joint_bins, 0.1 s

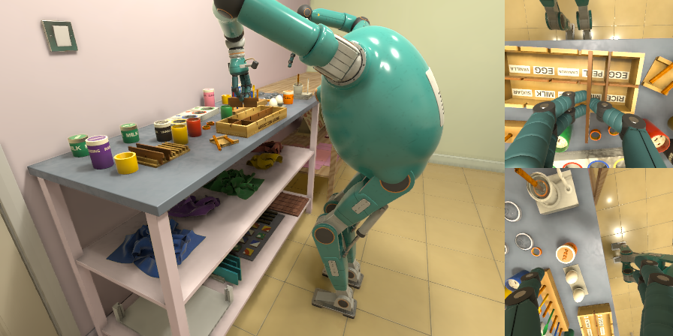R joints 144 109 -96 120 -65 101 52, 372 -364 1043, 0 -1 -100, -99 17 0, 126, tips 0 -75 146, 12 74 147, -12 74 147. L joints 142 67 -108 111 -59 75 150, 440 143 962, -9 -3 -100, 6 100 -3, 0, tips 0 8 145, 12 -9 146, -12 -8 146. Torso joints 400. Base. Camera -122 1109 1167, 44 -80 -41, -88 -47 -3

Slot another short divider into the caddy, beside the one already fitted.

128 128 128 128 128 128 128 255 128 128 128 128 128 128 128 128 128 129 124 124 129 128 122 130 0 128 128 128 128 128 128 128 128 128 128 128 128 128
